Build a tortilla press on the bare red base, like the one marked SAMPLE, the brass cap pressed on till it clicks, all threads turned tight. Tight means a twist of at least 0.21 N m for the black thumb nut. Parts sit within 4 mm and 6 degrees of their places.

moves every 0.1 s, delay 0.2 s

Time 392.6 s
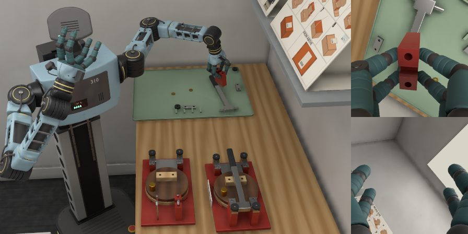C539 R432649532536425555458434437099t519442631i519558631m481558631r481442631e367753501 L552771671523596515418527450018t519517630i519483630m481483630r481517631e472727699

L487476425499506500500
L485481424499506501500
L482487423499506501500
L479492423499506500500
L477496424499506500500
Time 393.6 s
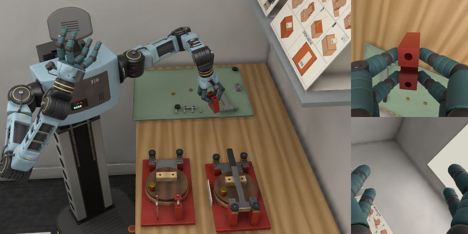C539 R432649532536425555458434437099t519442631i519558631m481558631r481442631e367753501 L538761605525596510410527465018t519517630i519483630m481483630r481517631e512729672

Re500500500 L466499427499506500500e527508426
Re500500500 L464499429499507500500e518500427
L463498430499507500500e510492428
L463498430499507500500e503483429
L463498429499506499500e496474431
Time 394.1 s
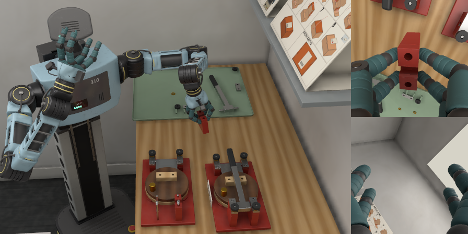C539 R432649532536425555458434437099t519442631i519558631m481558631r481442631e367753501 L524761572525597508407526474018t519517630i519483630m481483630r481517631e524732639

L463498430499506499500e488467432
L462497430499506499500e480463434
L462497432499507499500e474470436
L461497432498507499500e468481435
L459498433498507499500e463491437
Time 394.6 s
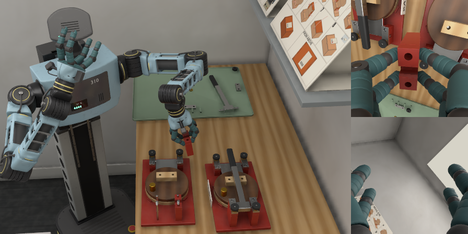C539 R432649532536424555458434437099t519442631i519558631m481558631r481442631e367753501 L508761541526596506405527483018t519517630i519483630m481483630r481517631e518719609

L457499434498507500500e457496439
L456499435499507500500e449499441
L458500438499507500500e444501447
L466506451498505499500
L476512467498504499500
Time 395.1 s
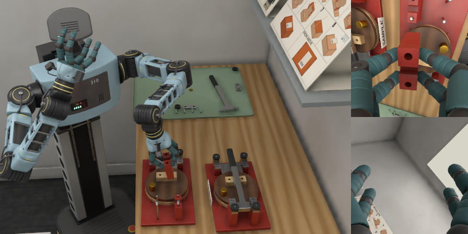C539 R432649532536424555458435437099t519442631i519558631m481558631r481442631e367753501 L490761511527596504404527492018t519517630i519483630m481483630r481517631e499716582

L488511483
hold
hold
hold
hold
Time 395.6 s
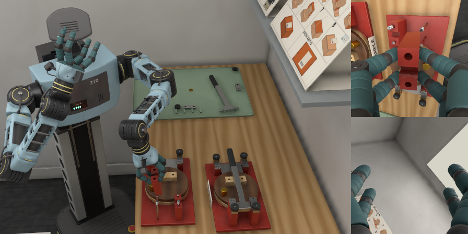C539 R431649532536424555458434437099t519442631i519558631m481558631r481442631e367753501 L484765502528596502404528495018t519517630i519483630m481483630r481517631e490719575

hold
hold
hold
L500498503
hold
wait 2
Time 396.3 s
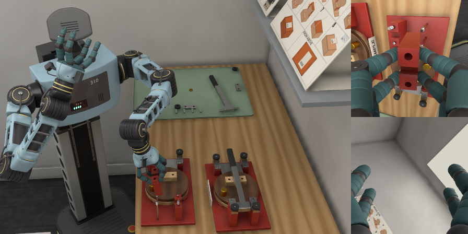C539 R431649532536424555458434437099t519442631i519558631m481558631r481442631e367753501 L484765502528596501404528495018t519517630i519483630m481483630r481517631e490718575

L502509499
L504519496500499500500
L504523497
L502520499
L500514501
L499511502
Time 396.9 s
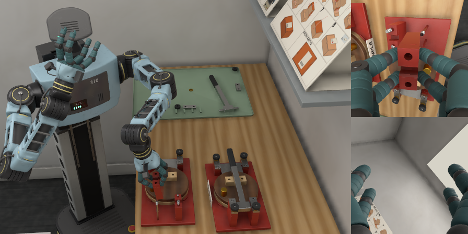C539 R431650532536424555458434437099t519442631i519558631m481558631r481442631e367753501 L485771500528596502404528495018t519517630i519483630m481483630r481517631e490722574

L500510502
L500515501
L501518500
L501519499
L502518498
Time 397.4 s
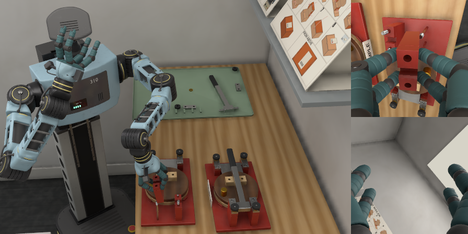C539 R431649533536425555458434437099t519442631i519558631m481558631r481442631e367753501 L485774501528596501404528494017t519515629i519482631m481482630r481516630e490724574

hold
hold
hold
hold
L502506495
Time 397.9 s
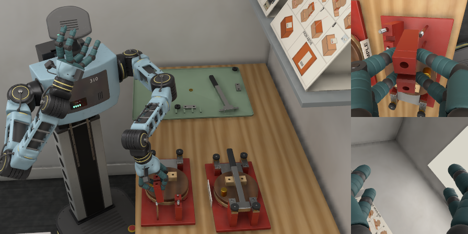C539 R431649534536425555458434437099t519442631i519558631m481558631r481442631e367753501 L485776502528596501404528494017t518514628i519480631m481481631r481514629e490725574

L502501495
L502501496501499501500
hold
L498496503
L496494506499501499500
L497496505499503500500
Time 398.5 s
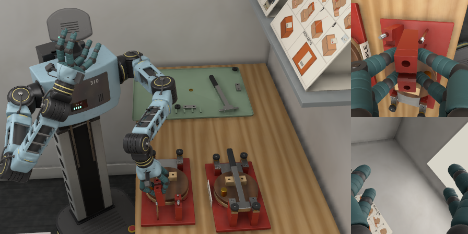C539 R432650530536424555458435437099t519442631i519558631m481558631r481442631e367753501 L486777499527596503404527494018t519515629i519481631m481481631r481515629e490725574

L498499502
L499500500
L499500499500499500500
L498499500500497500500
L499498500
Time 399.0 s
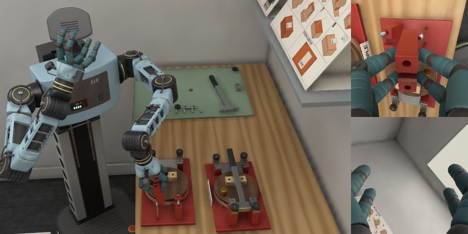C539 R432649532536425555458434437099t519442631i519558631m481558631r481442631e367752501 L485776501527596501404527496018t519515629i519481631m481482630r481515630e490725574

hold
L500499501500502500500
L501499501500503500500
L501499502500503500500
L501499503500501500500
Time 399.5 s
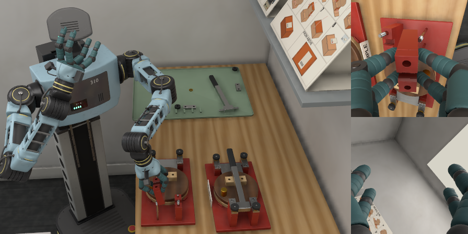C539 R431649532536424555458434437099t519442631i519558631m481558631r481442631e367752501 L485776500528596502404528494018t519515629i519481631m481482630r481515630e490725573

L500499503499499500500
Le499498499
L499499502t500481491i500533483m500532483r500469482
L499501502
L499504502
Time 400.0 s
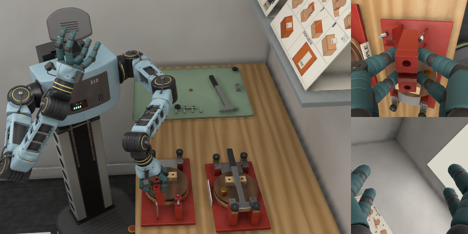C539 R431649532536424555458434437099t519442631i519558631m481558631r481442631e367753501 L485777500528596501404528495018t519515629i519481631m481482630r481515630e490724574

L499506502
L499506502
L499504502
hold
hold
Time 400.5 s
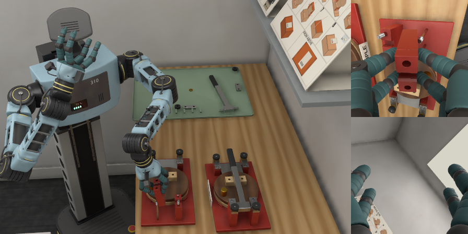C539 R432649532536425555458434437099t519442631i519558631m481558631r481442631e367753501 L486779500528596501404528494018t519515629i519481631m481482630r481515630e491725574

hold
L498510501
L498521501
L498531501
L497535502
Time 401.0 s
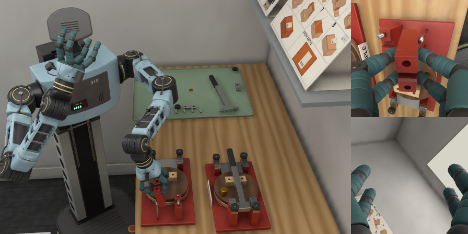C539 R432649532536425555458434437099t519442631i519558631m481558631r481442631e367753501 L486781500528596501404528494018t519514629i519481631m481482630r481515630e491727574

L495536501
L496540501t500487495i500538480m500535481r500472484e495517496
L497541500t500492499i500541479m500539480r500476486
L502502497500500500500t500499505i500545478r500481489
L503499497
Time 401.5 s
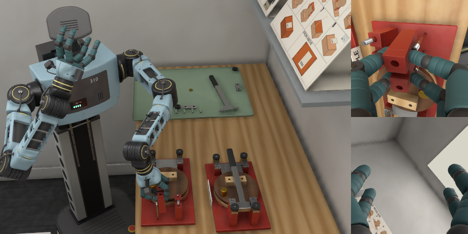C539 R430649534536425555458434438099t519442631i519558631m481558631r481442631e367753501 L485790501529596498405529494014t519500617i519470633m481471632r481504626e491731574

hold
hold
R498499501 Lt500497502r500479487
L499505500
L499504500
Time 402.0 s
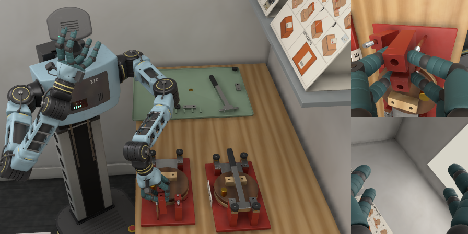C539 R431649532536425555458434437099t519442631i519558631m481558631r481442631e367753501 L486788500529596497405529493016t519503622i519472633m481474632r481508628e492730574

hold
L499503501
L500502501
L500502501
L500501501t500494499i500543479m500540480r500477486
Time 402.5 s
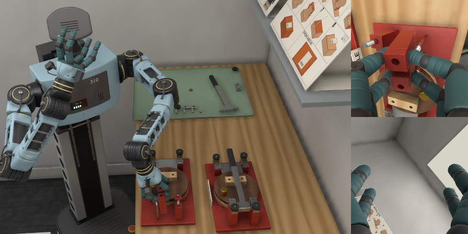C539 R432649532536425555458434437099t519442631i519558631m481558631r481442631e367753501 L486788500529596497404529493016t519504623i519472633m481475632r481508628e492729574

L499501502
L499500502
Li500541480m500538481r500476485
L499497502
L499493502
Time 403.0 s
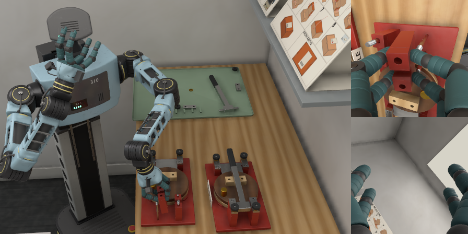C539 R432649532536425555458434437099t519442631i519558631m481558631r481442631e367753501 L487788500529596498404529493017t519506624i519474633m481476632r481510629e493729575

L498488501t499490496i500540480m500537482r500475484
L499483501t499488494i500537481m500535483
L499477502t499485492i500535482
L500472502
L500469502
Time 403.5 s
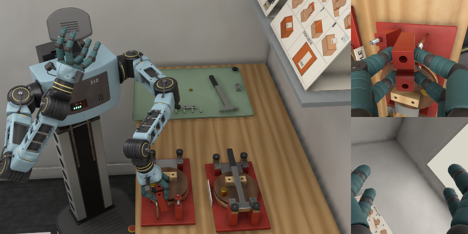C539 R431649532536424555458434437099t519442631i519558631m481558631r481442631e367752501 L486783500529596498404529494017t519511627i519477633m481478631r481512629e492727575

L500468502501500500500
L498470503503502503500m500533484
L496474504506503507500
L493479505509505511500
L493483506511505512500
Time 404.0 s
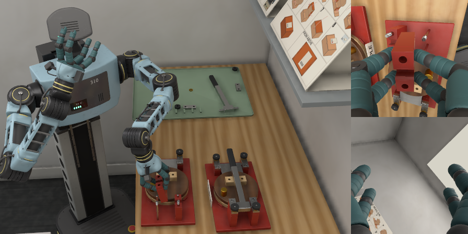C539 R431649532536424555458434437099t519442631i519558631m481558631r481442631e367752501 L486771500527596500404527496017t518510626i519477633m481478632r481512629e491722574

L494489506508504509500
L497494504504503505500
L499497503501501502500t500484491i500535483m500533485
hold
hold
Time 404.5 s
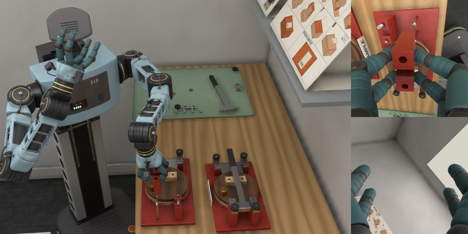C539 R431649532536424555458434437099t519442631i519558631m481558631r481442631e367753501 L483765502514599510401514504017t518510626i519477633m481478632r481512629e486721572

hold
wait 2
L500500503
hold
hold
Lt500483491i500534484m500532486r500473483
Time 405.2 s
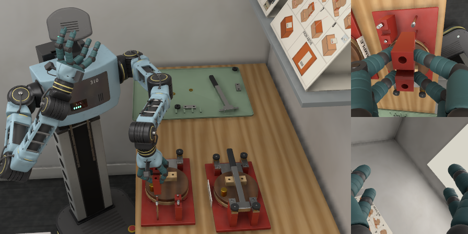C539 R431649532536424555458434437099t519442631i519558631m481558631r481442631e367753501 L484765502514599510401513504017t519510626i519477633m481478632r481512629e487721572

hold
hold
L499503499499499502500
L499508497497497503500
L499511496496497504500
L500511497497497504500
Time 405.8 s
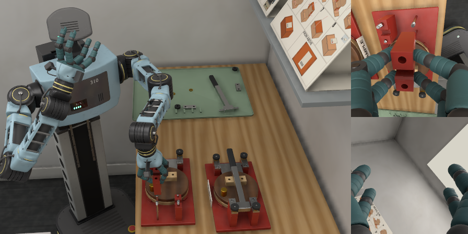C539 R431649532536424555458434437099t519442631i519558631m481558631r481442631e367753501 L483766501512599509401512503017t519510626i519477633m481478632r481512629e487722572

L500511499
L499510501499499501500
L499506502
hold
L500500502
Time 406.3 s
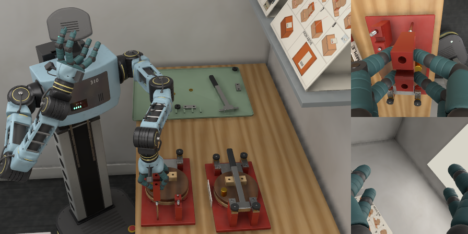C539 R431649532536424555458434437099t519442631i519558631m481558631r481442631e367753501 L483772500508599506400508499017t519510626i519477633m481478632r481512629e488725572

hold
hold
L499502502
L499505502t500483490m500532487r500473482e499500501
L499508502
L500509502
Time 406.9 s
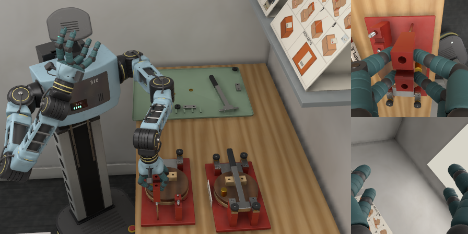C539 R431649532536424555458434437099t519442631i519558631m481558631r481442631e367753501 L483773500508599506400508499017t519510625i519477633m481478632r481512629e488725573

L500510502
L500514502
L500517501t500486493i500537483m500534485r500474484
L501518499500501501500t500492500i500541478m500539479r500476486
L501517498
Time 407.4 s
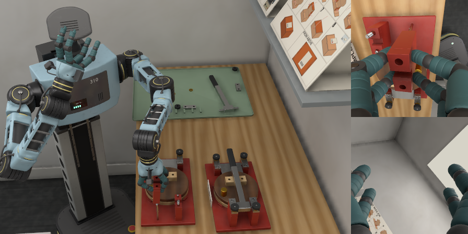C539 R431649533536425555458434437099t519442631i519558631m481558631r481442631e367753501 L483775501509599505400509499016t519507623i519475633m481477633r481510628e489726573

hold
Lt500487494i500538480
L501512495501500501500
hold
L502511495i500534483m500533483r500471484
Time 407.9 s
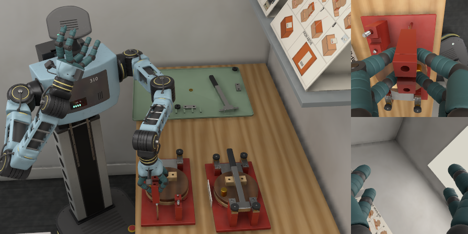C539 R431649534536425555458434437099t519442631i519558631m481558631r481442631e367753501 L483777501509599505400509500018t519514628i519480630m481481630r481514629e489727573

L503506495
L503502496
L503501496500499501500
L502502498500498500500
L500502499500499500500
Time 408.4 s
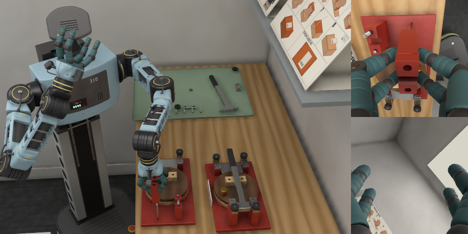C539 R431649533536425555458434437099t519442631i519558631m481558631r481442631e367753501 L483776501509599506400509499018t519515628i519481630m481482630r481515629e489727573

L499503499500501500500
L499503499499503500500
L499503499499503500500
L499503498
L499502497499499500500
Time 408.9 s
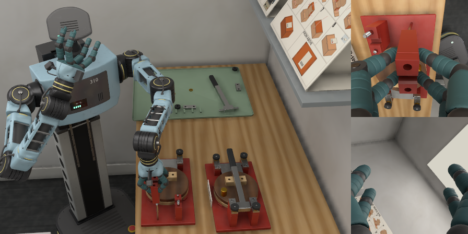C539 R431649532536425555458434437099t519442631i519558631m481558631r481442631e367753501 L483776501508599506400508500018t519515628i519481630m481482630r481515629e489726573

L499502497499498500500
L500503497499497500500
L501503497499499500500
L501503497499501500500
L502503497499503500500
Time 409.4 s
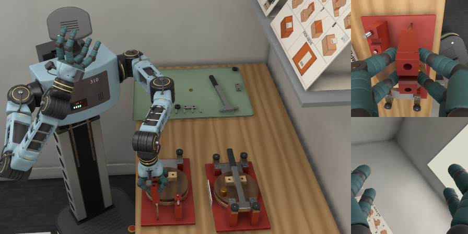C539 R431649532536425555458434437099t519442631i519558631m481558631r481442631e367753501 L483776501509599506400509498018t519515628i519481631m481482630r481515629e488726572

L502503498499503501500
hold
L501503499499499500500
hold
L500503498
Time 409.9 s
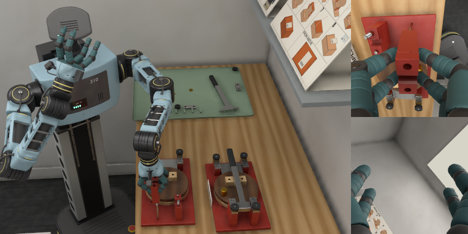C539 R431649532536425555458434437099t519442631i519558631m481558631r481442631e367753501 L483776501508599506400508501018t519515629i519481631m481482630r481515629e489727573

L500506498
L500509498
L500511498
L501513497
L501513497
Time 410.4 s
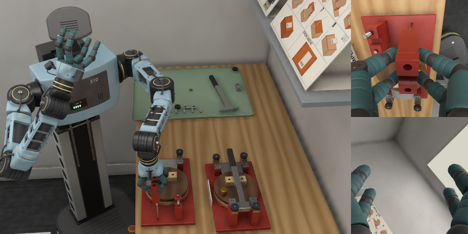C539 R431649533536425555458434437099t519442631i519558631m481558631r481442631e367753501 L483776501509599506400509500018t519515628i519481631m481482630r481515629e489727573

hold
hold
hold
L503506496
L504501496
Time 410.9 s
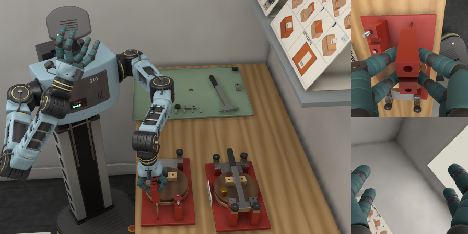C539 R431649533536425555458434437099t519442631i519558631m481558631r481442631e367753501 L483777501509599505400510499018t519515628i519481630m481482630r481515629e489727573

L503501497501499501500
L502502499500498501500
L500502500499499500500
L499503500499501500500
L498502499499503500500
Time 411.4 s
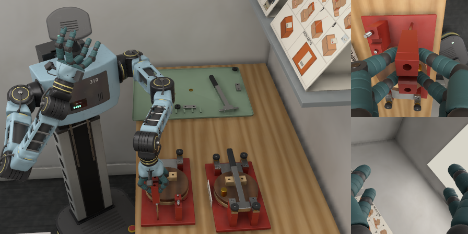C539 R431649532536425555458434437099t519442631i519558631m481558631r481442631e367753501 L483776501508599506400508498018t519515628i519481631m481482630r481515629e489727573

L498502498500503500500
L498502498500501500500
L498502497499499500500
L499502496499498500500
L500502496499498500500
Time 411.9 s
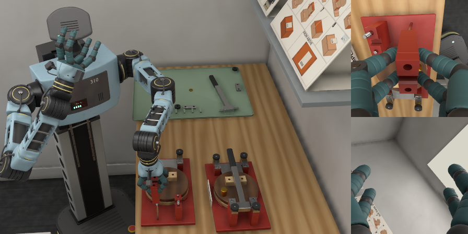C539 R432649532536425555458434437099t519442631i519558631m481558631r481442631e367753501 L483776501509599506400509501018t519515628i519481631m481482630r481515629e489727573

L501503496
L502503496499501501500
L502503497499503501500
L503503498
L502503499
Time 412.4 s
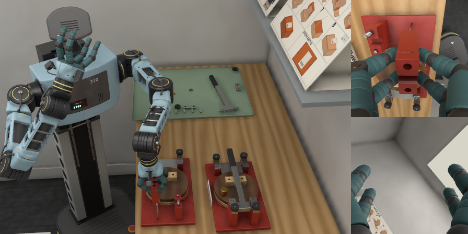C539 R431649533536425555458434437099t519442631i519558631m481558631r481442631e367753501 L483776500508599507400509499018t519515629i519481631m481482630r481515629e487727572

L502503499498499500500
L500503499
L499504499
L499506498
L500508498
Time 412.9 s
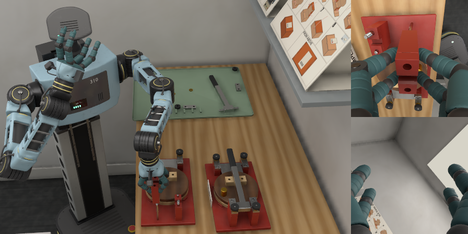C539 R431649532536425555458434437099t519442631i519558631m481558631r481442631e367753501 L483776501508599506400508500018t519515629i519481631m481482630r481515629e489727573

L500511498
L500513498
L501513497
hold
hold
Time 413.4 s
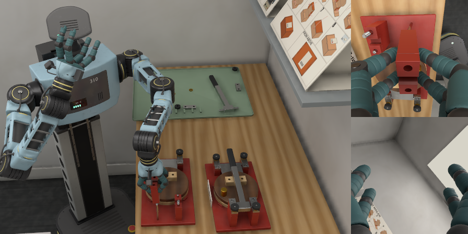C539 R431649533536425555458434437099t519442631i519558631m481558631r481442631e367753501 L483777501509599505400509499018t519515628i519481631m481482630r481515629e489728573

hold
L502506496e499500499
L503502496e498496498
L502501496501499500500
hold
L500502499
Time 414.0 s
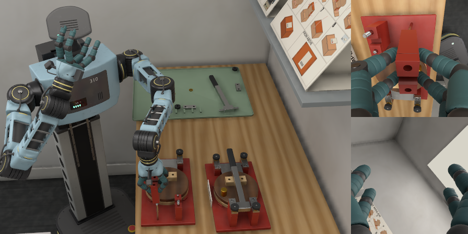C539 R431649533536425555458434437099t519442631i519558631m481558631r481442631e367753501 L483776501509599506400509499018t519515628i519482631m481482630r481515629e489726573

L500503499499501500500
L500503499499502500500
L500502499499503501500
L499502498499501501500
L499502497499499500500
